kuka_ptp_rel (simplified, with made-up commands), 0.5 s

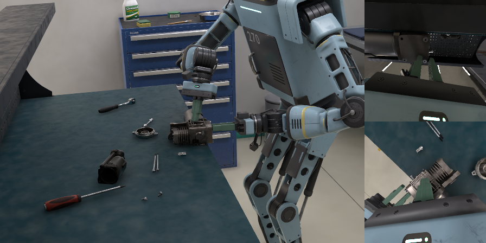R joints 67 1 -72 100 -147 89 36, 411 125 91, 31 30 -90, 72 -70 2, 0. L joints 5 44 -53 121 -88 -48 95, 352 164 60, 97 -23 0, 22 96 19, 18. Torso joints 469. Base. Camera 959 1721 697, -28 -90 -34, -95 32 -5

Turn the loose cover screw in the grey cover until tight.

R: PTP_REL {A1 0.16, A2 -0.01, A3 0.08, A4 0.17, A5 0.02, A6 0.19, A7 0.04}
L: PTP_REL {A1 -0.19, A2 -0.30, A3 0.44, A4 0.26, A5 -0.04, A6 0.25, A7 37.90}
SET_torso({t1 -0.9})
